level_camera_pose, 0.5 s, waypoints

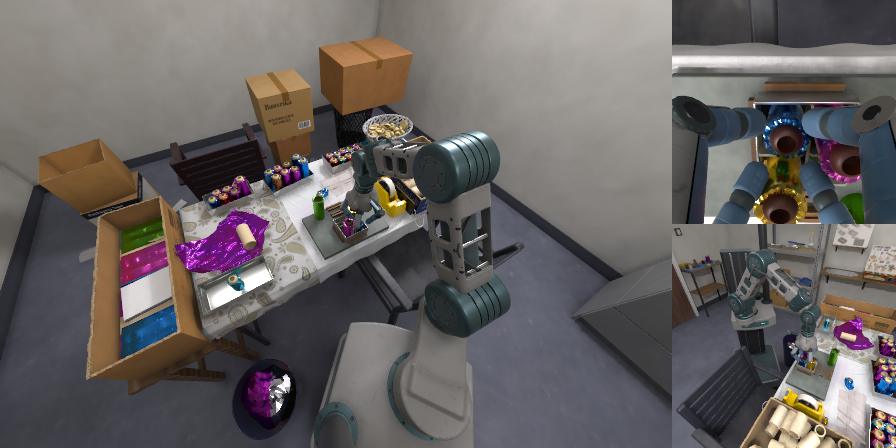R 88 661 502, 1 100 0, -96 1 26, 45, tips 0 -32 157, 32 0 157, 0 32 157, -32 0 157. Base. Head 19 54. Camera 766, 0 81 59, 100 0 0
R522665376501600500404501526045t500500500i500500500m500500500r500500500 B500500500 E500500

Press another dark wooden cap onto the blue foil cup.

R522669376500600500404501526045i501500500r499500500
